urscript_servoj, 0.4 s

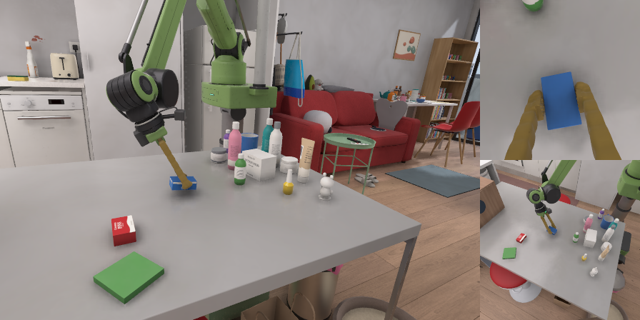R joints -50 66 141 21 106 56, 468 656 44, -45 2 -89, 4 100 0, 39. Torso joints 330. Camera 646 1315 328, -44 -84 -32, -89 45 5
servoj([-0.8811, 1.1537, 2.4655, 0.3702, 1.8417, 0.9704])
rq_move(152)
set_torso([0.330])

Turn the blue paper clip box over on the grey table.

servoj([-0.9804, 1.0381, 2.4878, 0.1453, 1.6406, 1.1183])
rq_move(164)
